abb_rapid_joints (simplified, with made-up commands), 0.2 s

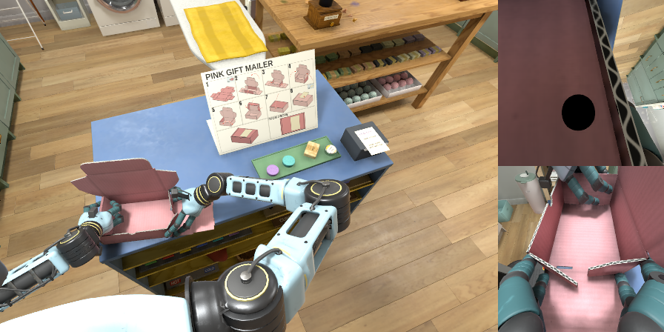R joints 59 57 -94 102 117 -32 19, 424 -87 828, 7 76 -65, 100 -9 1, 112, tips 18 -67 130, 19 82 121, -19 61 133, -19 -58 133. L joints 30 39 -69 116 -7 -71 -25, 493 108 838, 77 -3 -64, 15 98 13, 20, tips 18 14 132, 19 -22 128, -19 -18 129, -19 17 132. Torso joints 710. Base. Camera 26 -212 1627, 53 -17 -83, -27 -96 2
T_ROB_R: MoveAbsJ [59.2,56.9,-93.8,102.4,117.0,-32.0,19.4], v10, fine, tool0;
T_ROB_R: g_MoveTo 111.7;
T_ROB_R: Set_thumb [18.1,-67.2,130.1];
T_ROB_R: Set_index [18.6,82.3,120.6];
T_ROB_R: Set_middle [-18.6,60.7,132.5];
T_ROB_R: Set_ring [-18.6,-58.3,133.3];
T_ROB_L: MoveAbsJ [29.6,39.5,-69.3,115.9,-7.0,-70.9,-25.1], v10, fine, tool0;
T_ROB_L: g_MoveTo 20.5;
T_ROB_L: Set_thumb [18.3,14.3,132.3];
T_ROB_L: Set_index [18.6,-22.4,127.9];
T_ROB_L: Set_middle [-18.6,-18.0,129.2];
T_ROB_L: Set_ring [-18.6,16.9,131.6];
Set_torso [710.0];
Set_base [0.0,0.0,0.0];

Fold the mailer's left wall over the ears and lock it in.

T_ROB_R: MoveAbsJ [58.9,56.1,-93.7,101.3,117.5,-32.9,18.4], v30, fine, tool0;
T_ROB_R: Set_thumb [18.1,-62.2,131.5];
T_ROB_R: Set_index [18.6,76.4,124.1];
T_ROB_R: Set_middle [-18.6,54.7,134.0];
T_ROB_R: Set_ring [-18.6,-54.9,133.8];
T_ROB_L: MoveAbsJ [29.7,39.2,-69.4,115.6,-6.8,-70.8,-25.4], v10, fine, tool0;
T_ROB_L: g_MoveTo 45.2;
T_ROB_L: Set_thumb [18.3,29.7,131.3];
T_ROB_L: Set_index [18.6,-34.1,127.9];
T_ROB_L: Set_middle [-18.6,-2.6,123.3];
T_ROB_L: Set_ring [-18.6,16.9,130.6];
